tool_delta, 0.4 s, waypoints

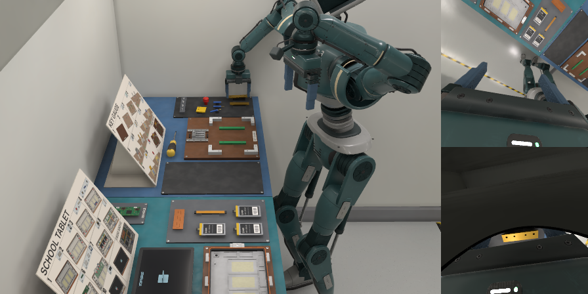R 79 1079 2194, 1 100 1, 100 -1 8, 90. L 202 588 1193, 0 100 0, -34 0 94, 110. Base. Camera 1109, 0 53 85, 100 0 0

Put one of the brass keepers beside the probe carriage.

R464476454500500501490 L500500500 B500500500
